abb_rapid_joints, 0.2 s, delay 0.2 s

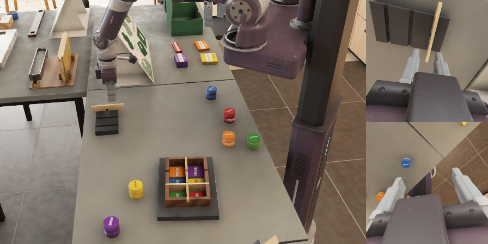R joints -9 8 28 126 0 17 10, 318 -147 1081, 0 0 -100, 0 -100 0, 94. L joints 6 70 13 67 -1 30 32, 535 241 887, 0 1 -100, 61 -79 -1, 30. Torso joints 866. Base. Camera -352 1262 1707, 41 -71 -58, -87 -49 -1
T_ROB_R: MoveAbsJ [-9.4,8.4,28.0,126.2,-0.3,17.3,9.6], vmax, fine, tool0;
T_ROB_R: g_MoveTo 94.0;
T_ROB_L: MoveAbsJ [6.2,69.9,13.0,67.3,-0.6,29.7,31.8], vmax, fine, tool0;
T_ROB_L: g_MoveTo 30.3;
Set_torso [865.9];
Set_base [0.0,0.0,0.0];

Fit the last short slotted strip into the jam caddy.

T_ROB_R: MoveAbsJ [-9.4,8.5,28.0,126.2,-0.2,17.3,9.5], vmax, fine, tool0;
T_ROB_L: MoveAbsJ [5.8,72.0,12.4,65.1,-0.2,29.9,31.8], vmax, fine, tool0;
Set_base [-0.1,0.0,0.0];
